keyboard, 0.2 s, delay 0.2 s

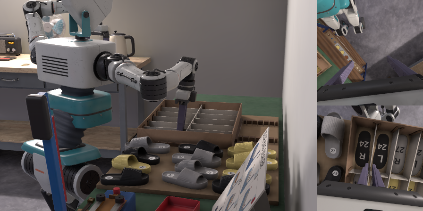R 79 570 1788, -11 99 2, 23 0 97, 15. L -314 376 2386, 0 100 0, -75 0 66, 128. Base. Camera 626, 0 26 97, 100 1 0

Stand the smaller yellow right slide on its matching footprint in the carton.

R> d2 r18
